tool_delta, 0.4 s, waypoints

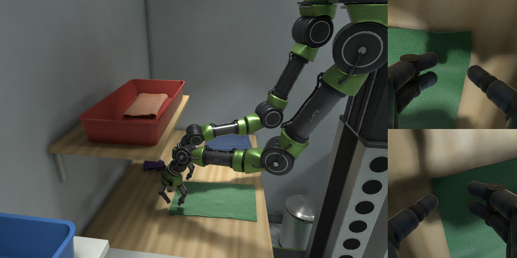R -53 751 1058, 6 100 -1, 97 -6 -22, 31, tips 0 -24 145, 12 24 147, -12 24 147. L -84 751 875, 6 100 -1, -99 6 11, 31, tips 0 25 146, 12 -23 147, -12 -23 147. Base. Camera 806, 0 43 90, 100 0 0

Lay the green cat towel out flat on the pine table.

R491484516497501496499t500500500i500500501m500500500 L514512517503501500501t500500500i500499500m500499501 B500500500
